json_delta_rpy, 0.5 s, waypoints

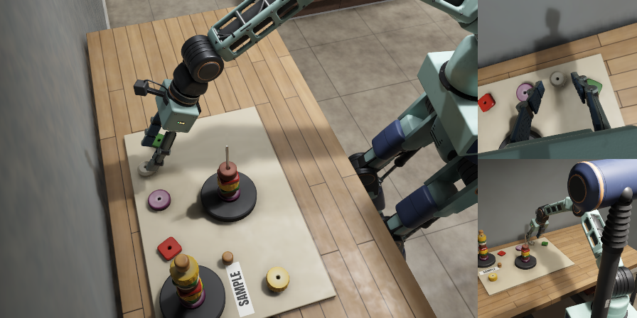R 800 72 81, 49 9 -87, 18 -98 0, 62. Base. Camera 660 650 844, -6 -57 -82, -99 11 0

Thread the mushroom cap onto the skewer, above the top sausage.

{"arm": {"position": {"x": 20.1, "y": 5.6, "z": -42.2}, "rotation": {"roll": 0.0, "pitch": -0.1, "yaw": 0.0}}, "base": {"forward": -0.2, "left": -0.2, "turn_left": 0.0}}
